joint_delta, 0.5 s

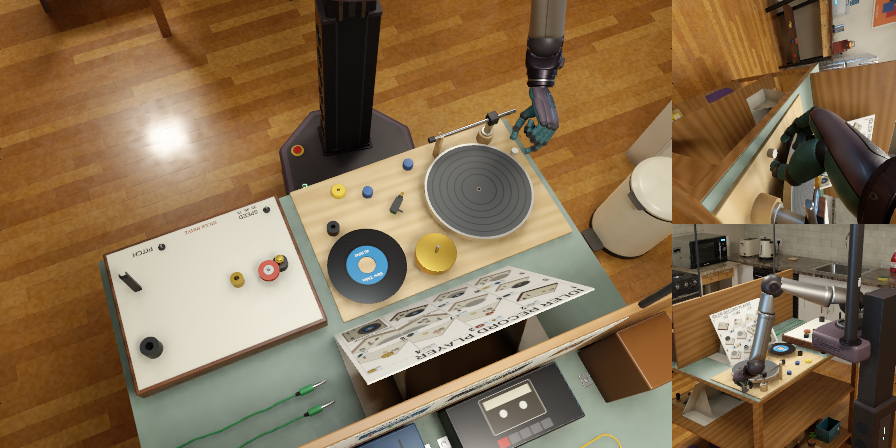R joints -53 77 9 90 80 -54 -70, 420 323 41, 25 -53 -81, 91 42 0, 20, tips 15 22 124, 15 70 126, 6 43 74, -10 40 66, -21 39 59. Torso joints 908. Base. Camera 1055 -263 1161, -42 8 -91, 20 98 0

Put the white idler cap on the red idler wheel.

R506522489495478509522496t500503500i500498500m500500500r500500500l500500500 B500500500
